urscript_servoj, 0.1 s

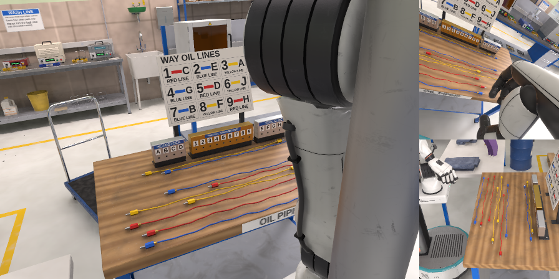R joints 76 -30 130 14 72 -79, 263 -281 274, 4 8 -100, 89 -45 0, 27, tips 23 29 160, 24 93 157, 9 62 105, -14 57 94, -30 55 85. Torso joints 530. Base. Camera -160 337 590, 82 -41 -41, -47 -88 -6
servoj([1.3232, -0.5220, 2.2690, 0.2486, 1.2641, -1.3809])
rq_move(205)
set_thumb([0.023, 0.029, 0.160])
set_index([0.024, 0.093, 0.157])
set_middle([0.009, 0.062, 0.105])
set_ring([-0.014, 0.057, 0.094])
set_little([-0.030, 0.055, 0.085])
set_torso([0.530])
set_base([0.000, 0.000, 0.0000])

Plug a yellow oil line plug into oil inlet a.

servoj([1.3314, -0.5212, 2.2706, 0.2594, 1.2681, -1.3956])
rq_move(232)
set_thumb([0.024, 0.040, 0.155])
set_index([0.025, 0.085, 0.157])
set_middle([0.009, 0.062, 0.106])
set_little([-0.030, 0.056, 0.084])
set_base([0.000, 0.000, 0.0002])
